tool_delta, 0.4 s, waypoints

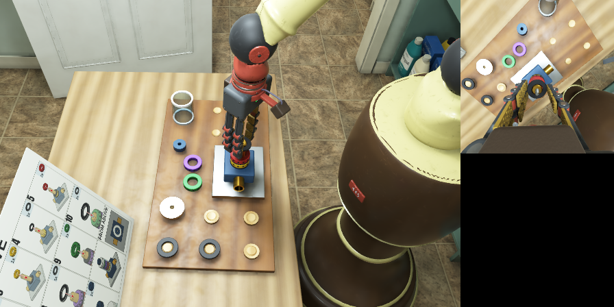R 51 720 578, -1 100 3, 64 -1 77, 43. Camera 864, 3 80 60, 100 -4 0

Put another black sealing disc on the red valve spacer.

R498500524500496500492
